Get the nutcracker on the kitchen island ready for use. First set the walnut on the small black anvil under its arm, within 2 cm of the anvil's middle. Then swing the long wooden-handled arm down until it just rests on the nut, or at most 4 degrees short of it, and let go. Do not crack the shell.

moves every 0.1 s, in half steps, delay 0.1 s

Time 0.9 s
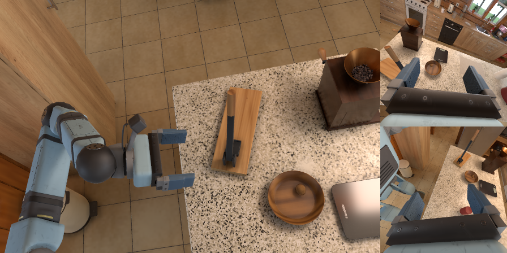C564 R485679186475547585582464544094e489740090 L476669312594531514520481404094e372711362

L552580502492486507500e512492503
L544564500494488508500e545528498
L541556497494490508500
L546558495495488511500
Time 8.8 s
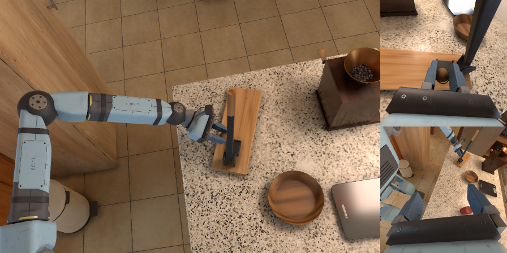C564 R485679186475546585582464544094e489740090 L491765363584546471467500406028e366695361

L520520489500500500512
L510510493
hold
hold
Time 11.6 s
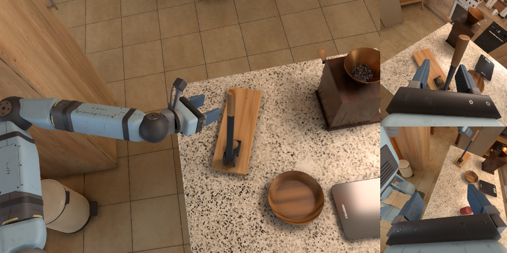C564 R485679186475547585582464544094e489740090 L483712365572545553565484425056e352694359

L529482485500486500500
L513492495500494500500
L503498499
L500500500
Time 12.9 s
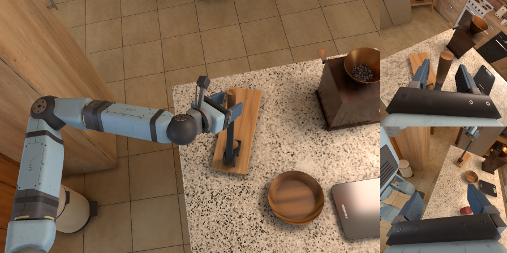C564 R485679186475546585582464544094e489740090 L497712368566545560573483434056e369702362

L509506509
hold
L500500500
L500500500500500500462
hold
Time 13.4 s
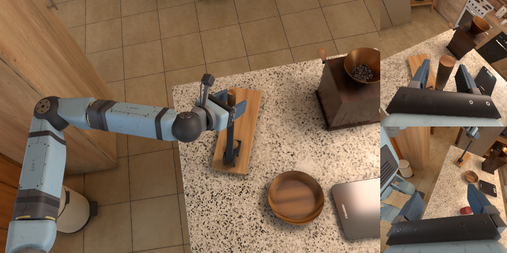C564 R485679185475546585582464544094e489740090 L499713369566545560573483433056e371703362

hold
hold
hold
hold
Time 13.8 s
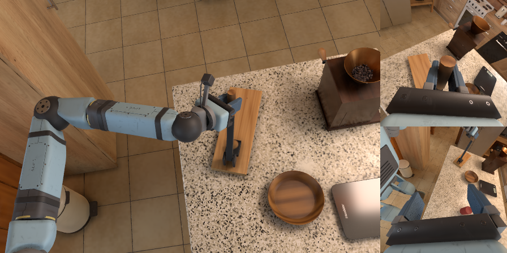C564 R485679186475546585582464544094e489740090 L499713370566545560573483434024e371703362

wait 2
L504508515492500503500
L508516535482500505500
L511528549473500505500
L514536557470500508500
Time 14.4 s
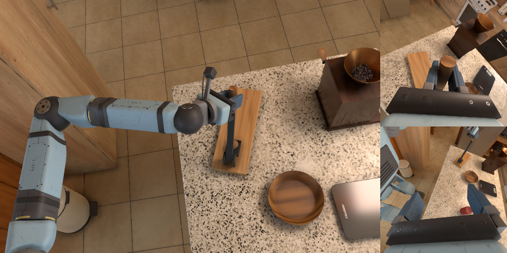C564 R485679185475546585582464544094e489740090 L500716374565552555573478435024e371703362

L513542559468498507500
L514546557468498507500
L512550552470498508500
L511554549470498508500
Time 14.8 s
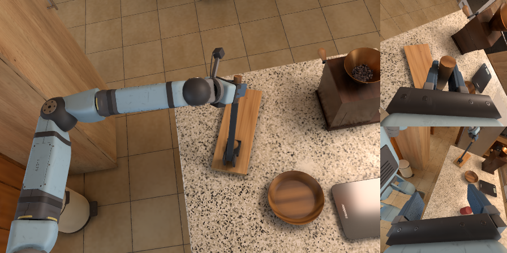C564 R485679185475546585582464544094e489740090 L503725387561569539575467442024e375704362

L510558544468500507500
L510560542468500507500
L509562537470498508500
L507564534470498508500
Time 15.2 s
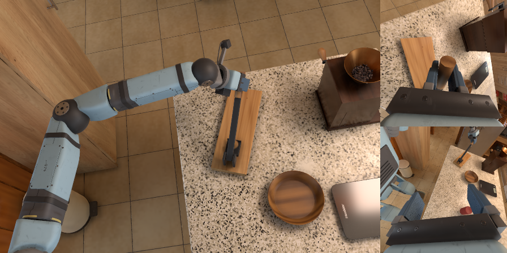C564 R485679186475546585582464544094e489740090 L506738397556580519577457452024e382708362

L506568529470500508500e544516496
L506570525469500510500e548520491
L504568520469500510500
L504568515472500509500
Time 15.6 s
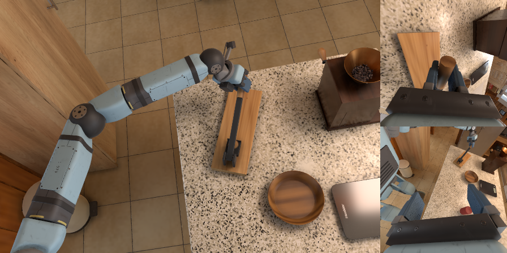C564 R485679186475546585582464544094e489740090 L507753403551586497580452464024e392713360

L502560510477498507500
L502546505482498505500
L501532503489500504500
L499518502495500502500
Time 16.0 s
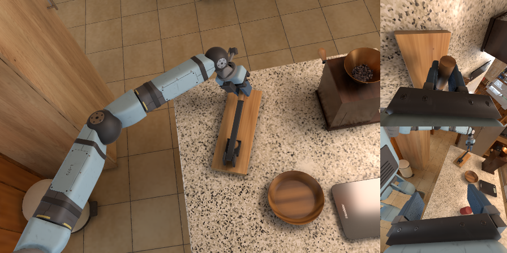C564 R485679186475547585582464544094e489740090 L508765404546586481582450474024e403719357

L500508500499500502500
hold
L500500500
hold
L500500500502500501524
hold
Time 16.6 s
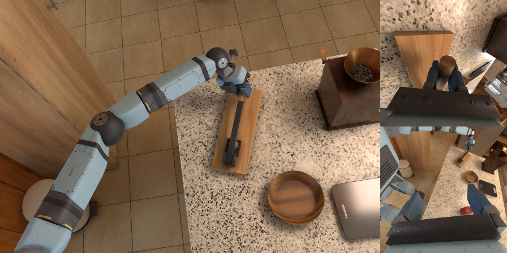C564 R485679186475546585582464544094e489740090 L508766405546586479583450475024e405720356

hold
hold
L499496502
L491480505
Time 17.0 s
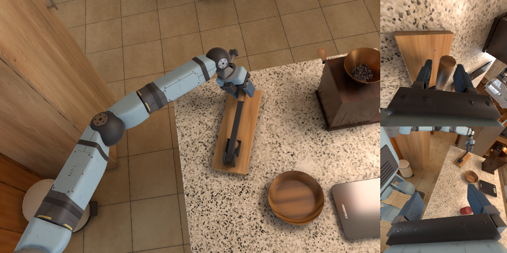C564 R485679186475546585582464544094e489740090 L508766404546587479583450475048e405720356

L481458509
L473434512
L470418513
L475414511e478464510
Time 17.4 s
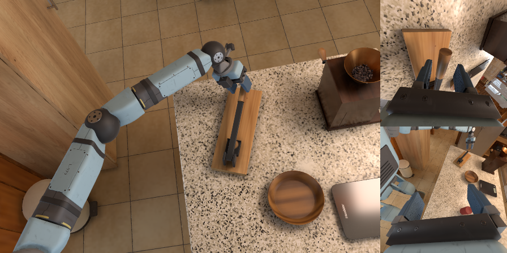C564 R485679186475546585582464544094e489740090 L504757406546587480583450475048e401717358

L480416511
L483432508
L489452504
L497476503
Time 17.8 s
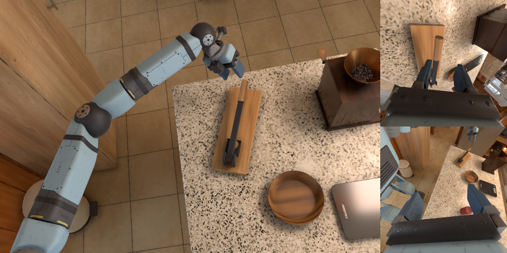C564 R485679185475546585582464544094e489740091 L499740409546587480583450475048e397710360

L500494500
hold
L500500500
hold
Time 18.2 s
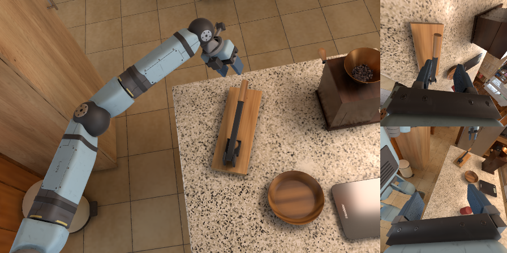C564 R485679186475546585582464544094e489740091 L499737409546587480583450475048e397709360

hold
hold
hold
hold
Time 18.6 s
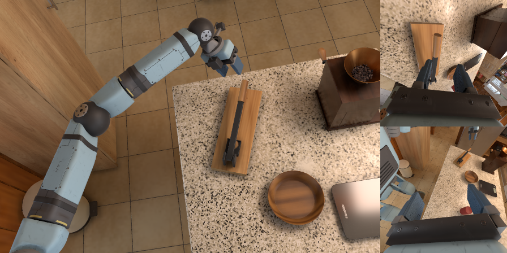C564 R485679186475546585582464544094e489740091 L498736409546587480583450475048e397709360

hold
hold
hold
hold
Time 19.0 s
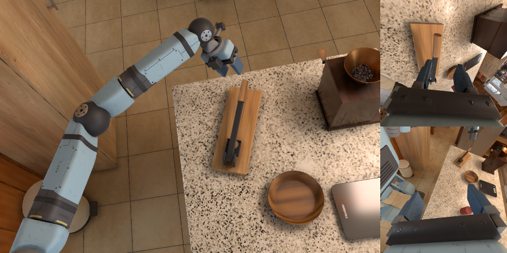C564 R485679186475546585582464544094e489740091 L498736409546587480583450475048e397709360

done
